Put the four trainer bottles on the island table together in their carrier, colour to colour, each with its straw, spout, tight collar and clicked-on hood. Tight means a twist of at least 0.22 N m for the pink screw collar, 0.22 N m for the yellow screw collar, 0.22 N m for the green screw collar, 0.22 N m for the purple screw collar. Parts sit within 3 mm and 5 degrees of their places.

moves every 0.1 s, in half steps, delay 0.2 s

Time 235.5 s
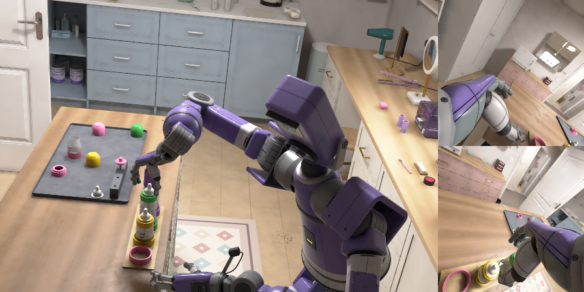C527 R469735626500600500424500565069t515505624i524589625m506589626r490540566e502693683 L498747539444535575580497560080t515501624i524406626m507405625r490459566e609749489

L547476409499470498500
L548478411499468498500
L549478408498464496500e568458491
L547478409498464496500e562452492
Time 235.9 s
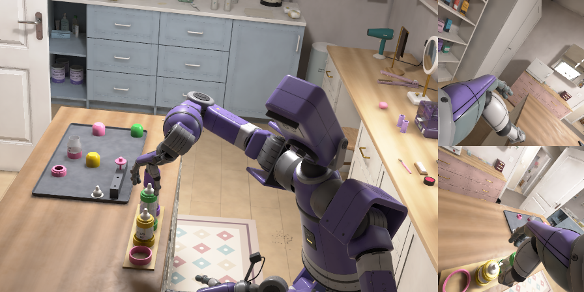C527 R469735626500600500424500565069t515505624i524589625m506589626r490540566e502693683 L508742519429537560563497577080t515501624i524406626m507405625r490459566e625742486

L545478410497466499500e558448493
L547478409497466499500
L547478409498466496500
L547478409498466496500
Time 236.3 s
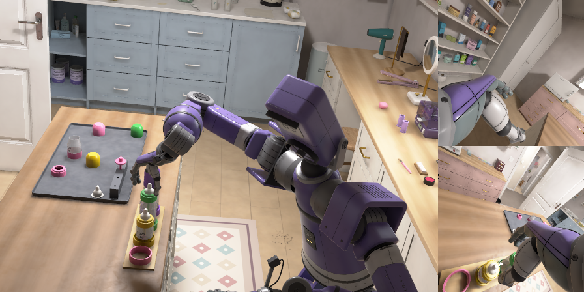C527 R469735626500600500424500565069t515505624i524589625m506589626r490540566e502693683 L517737501418539542544498590080t515501624i524406626m507405625r490459566e639730484

L544478413499468498500e539448505
L540480419499472498500e533500517
L541480416499470498500e528528521
L544480413499468498500e521530519
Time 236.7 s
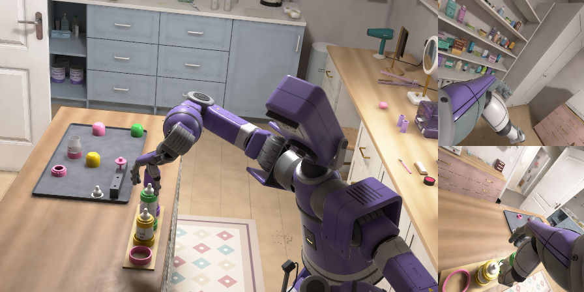C527 R469735626500600500424500565069t515505624i524589625m506589626r490540566e502693683 L526732482411540522523498597080t515501624i524406626m507405625r490459566e648721486

L544480413499470498500e513522516
R500500500 L540482419499472498500e511516511
L532486437499476498500e507510506
L522490459499484498500
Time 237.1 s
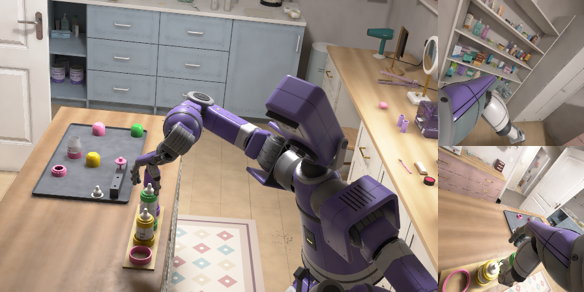C527 R469735626500600500424500565069t515505624i524589625m506589626r490540566e502693683 L535728463409541502501499600080t515501624i524406626m507405625r490459566e651726489

L511494478497492499500
L504498490
L501500497500498500500
hold
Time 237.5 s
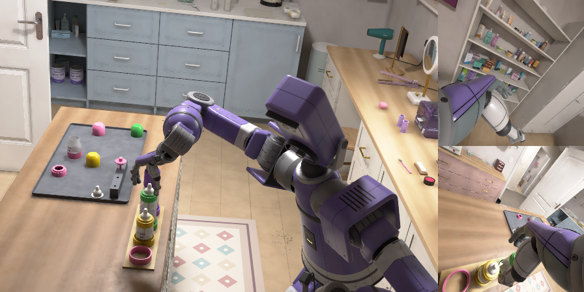C527 R469735626500600500424500565069t515505624i524589625m506589626r490540566e502693683 L538726456410542494494500600080t515501624i524406626m507405625r490459566e652727490

hold
B500499500
B500497500
B499493500
B498489500
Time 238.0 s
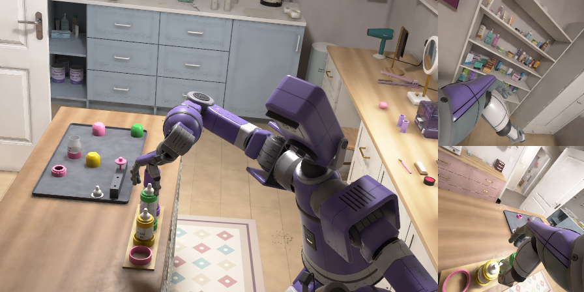C527 R469735626500600500424500565069t515505624i524589625m506589626r490540566e501693683 L538726457410542494493499600080t515501624i524406626m507405625r490459566e651726490

B498485500
B498482500
B497479500
B497476500
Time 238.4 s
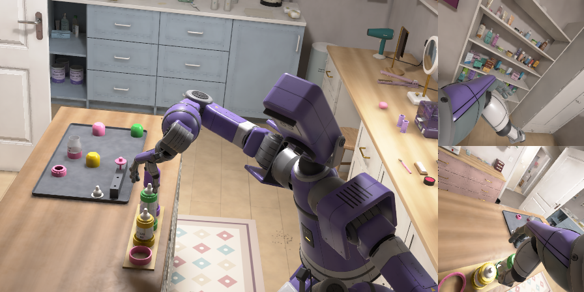C527 R466735632500600500424500565069t515505624i524589625m506589626r490540566e499693689 L535726463410542494493500600080t515501624i524406626m507405625r490459566e649726496

B496473500
B496471500
B496469500
B496466500
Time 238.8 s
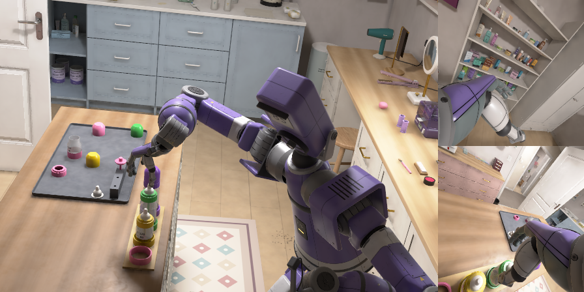C527 R462735643500600500424500565069t515505624i524589625m506589626r490540566e495693700 L531726473410542494493500600080t515501624i524406626m507405625r490459566e645726506

B495465500
B495464501
B495462501
B495462500
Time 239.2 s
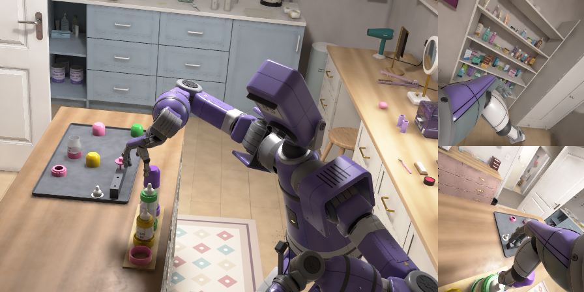C527 R457735655500600500424500565069t515505624i524589625m506589626r490540566e489693714 L526726485410542494493500600080t515501624i524406626m507405625r490459566e639726520

B495461500
B495461500
B495461500
B495463500
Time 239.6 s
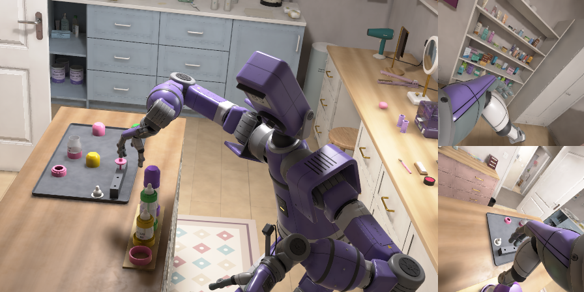C527 R450735670500600500424500565069t515505624i524589625m506589626r490540566e482693730 L520726501410542494493500600080t515501624i524406626m507405625r490459566e633726536

L500500500 B495464500
B495465500
B496466500
B496468500
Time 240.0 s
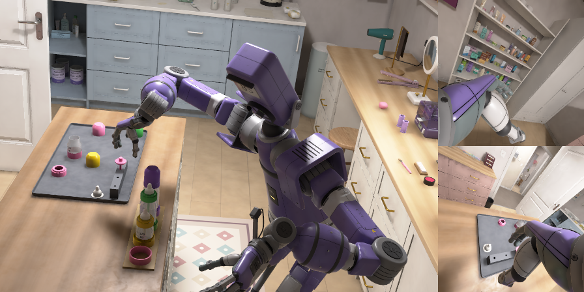C527 R444735685500600500424500565069t515505624i524589625m506589626r490540566e476693744 L514726516410542494493499600080t515501624i524406626m507405625r490459566e627726551

B496470500
B496473500
B497476500
B498479501
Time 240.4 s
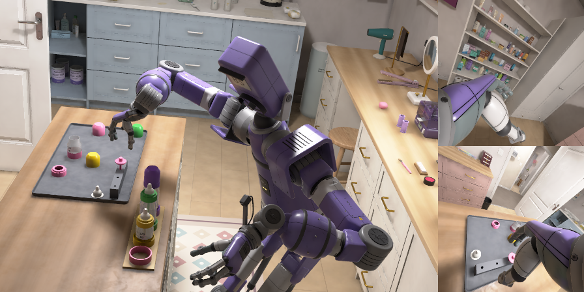C527 R439735698500600500424500565069t515505624i524589625m506589626r490540566e471693757 L508726529410542494493500600080t515501624i524406626m507405625r490459566e622726563

B498483501
B498486500
B498489499
B499493500
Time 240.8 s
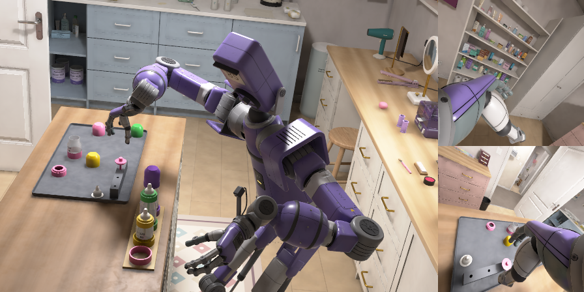C527 R435735706500600500424500565069t515505624i524589625m506589626r490540566e468693764 L505726537410542493493500600080t515501624i524406626m507405625r490459566e619726571

hold
hold
hold
hold
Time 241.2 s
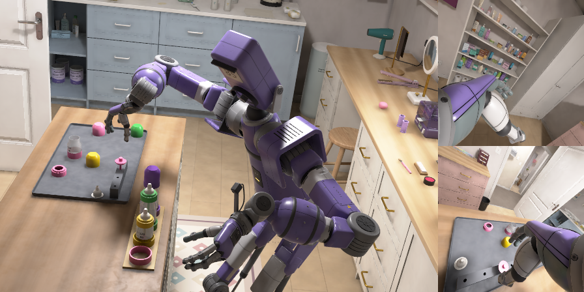C527 R434735709500600500424500565069t515505624i524589625m506589626r490540566e468693765 L504726539410542493493500600080t515501624i524406626m507405625r490459566e618726572

hold
hold
hold
R501506519500498500500
